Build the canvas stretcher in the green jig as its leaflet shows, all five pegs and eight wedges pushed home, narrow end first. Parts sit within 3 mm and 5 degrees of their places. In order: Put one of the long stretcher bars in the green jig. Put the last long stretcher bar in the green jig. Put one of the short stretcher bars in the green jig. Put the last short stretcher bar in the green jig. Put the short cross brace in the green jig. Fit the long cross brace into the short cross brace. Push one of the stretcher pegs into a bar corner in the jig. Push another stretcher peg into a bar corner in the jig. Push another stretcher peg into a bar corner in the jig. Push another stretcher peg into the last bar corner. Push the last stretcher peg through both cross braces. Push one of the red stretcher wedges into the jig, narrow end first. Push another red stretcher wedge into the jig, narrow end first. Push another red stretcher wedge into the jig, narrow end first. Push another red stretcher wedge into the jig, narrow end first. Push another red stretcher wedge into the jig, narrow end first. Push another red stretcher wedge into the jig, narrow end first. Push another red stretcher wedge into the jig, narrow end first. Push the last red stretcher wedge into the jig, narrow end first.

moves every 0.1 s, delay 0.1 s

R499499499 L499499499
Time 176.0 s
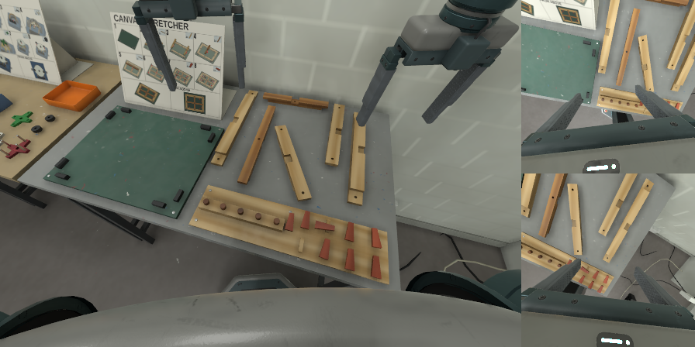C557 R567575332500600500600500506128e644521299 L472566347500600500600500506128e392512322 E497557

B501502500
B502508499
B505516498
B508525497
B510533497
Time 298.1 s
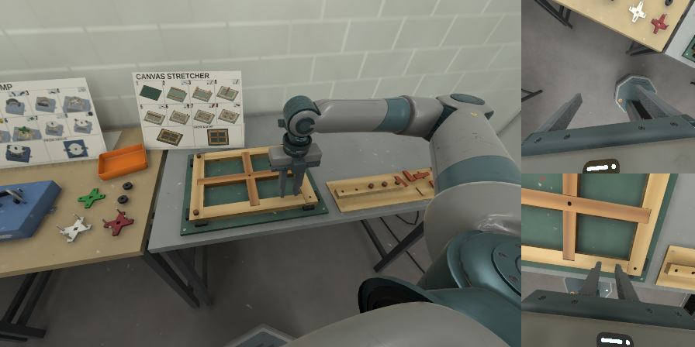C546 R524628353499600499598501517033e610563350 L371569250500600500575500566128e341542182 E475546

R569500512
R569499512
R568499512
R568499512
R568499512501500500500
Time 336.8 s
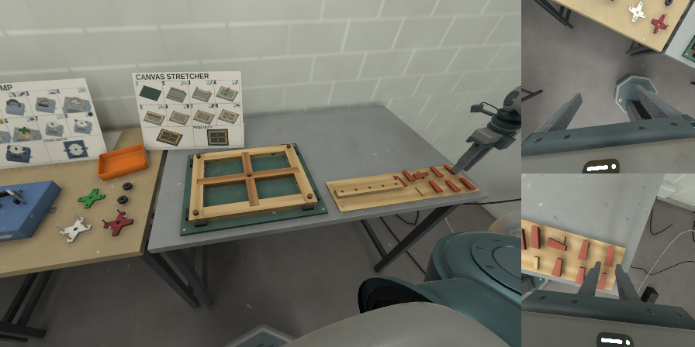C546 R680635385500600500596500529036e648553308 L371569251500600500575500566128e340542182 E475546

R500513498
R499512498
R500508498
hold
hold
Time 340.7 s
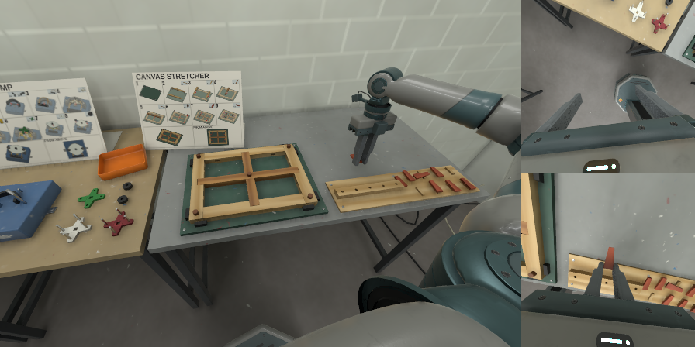C546 R584627386503599486597501525022e636558327 L371569250500600500575500566128e340542182 E475546

R430499499496501500500
R430498500497501500500
R430498500497501500500
R430499500497501500500e452507536
R430499499497501499500
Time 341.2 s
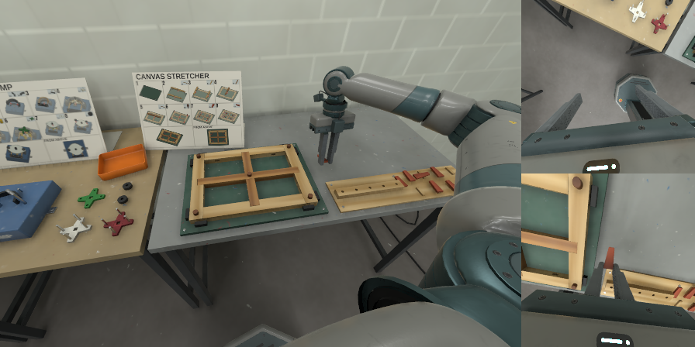C546 R553627386503598481597501523022e619563343 L371569250500600500575500566128e341542182 E475546

R431499499497501499500
R430499499497501499500
R430499500497501500500
R430499500497501500500
R431499500498501500500e437502522
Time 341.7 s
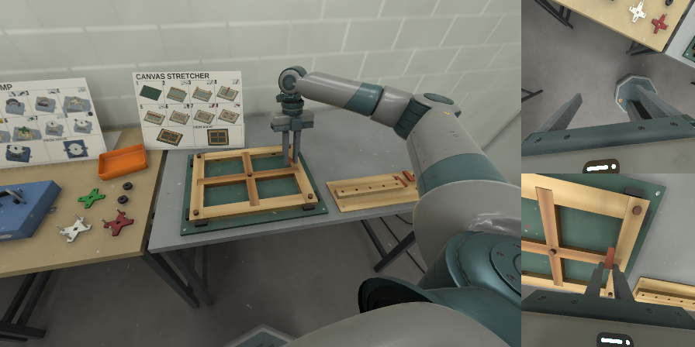C546 R523627386505597475598501522022e596566358 L371569250500600500575500566128e341542182 E475546

R431499500498501500500
R431499500498501500500
R431499499497501500500
R430498500498501500500
R431498500498501500500
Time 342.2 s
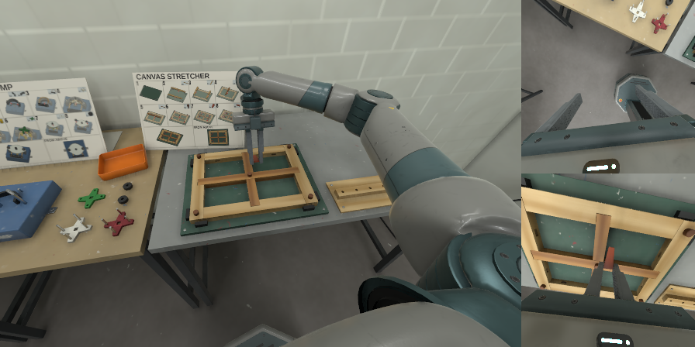C546 R493627386505595470598501520022e568567365 L371569250500600500575500566128e341542181 E475546

R431499500498501499500
R435503500498501499500
R442510500e431499492
R457518500499500500500
R475525500
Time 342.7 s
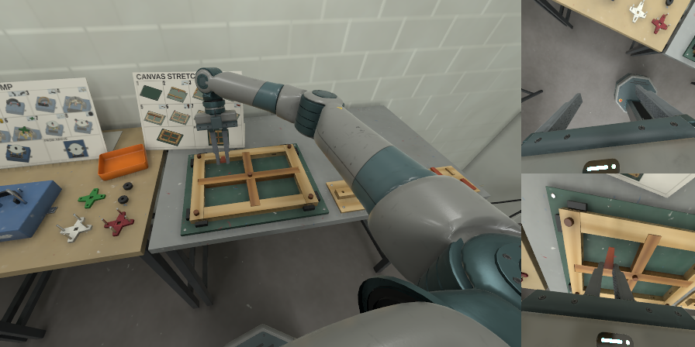C546 R465629386507594467598500519022e536567365 L372570250500600500575500566128e341542181 E475546

R491523500
R499515500
hold
hold
hold
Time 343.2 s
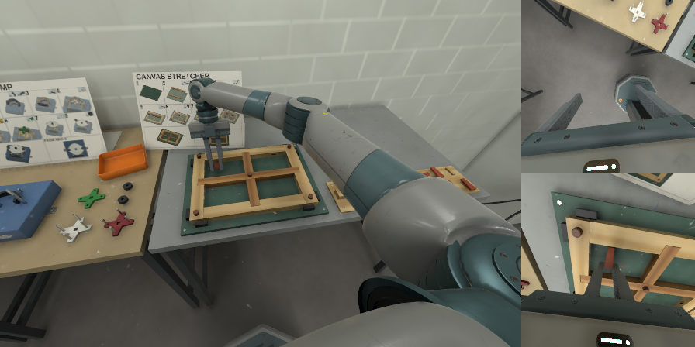C546 R460636387506594466598500519022e528570363 L372569250500600500575500566128e341542181 E475546

hold
hold
R503499499
R504499499
hold
hold
